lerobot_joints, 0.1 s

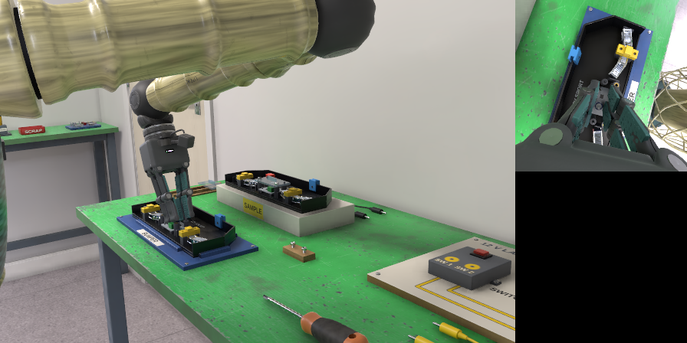R joints 97 13 74 119 95 95 -167, 502 63 47, 0 -37 -93, -100 -2 0, 18. Torso joints 590. Camera 107 -867 350, 52 83 -22, 84 -54 -4
{"j1.pos": 97.5, "j2.pos": 13.3, "j3.pos": 74.0, "j4.pos": 118.8, "j5.pos": 94.7, "j6.pos": 95.1, "j7.pos": -167.2, "grip.pos": 16, "t1.pos": 589.6}

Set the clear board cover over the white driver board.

{"j1.pos": 98.0, "j2.pos": 13.4, "j3.pos": 74.4, "j4.pos": 118.9, "j5.pos": 95.4, "j6.pos": 95.4, "j7.pos": -167.1, "grip.pos": 23, "t1.pos": 589.7}
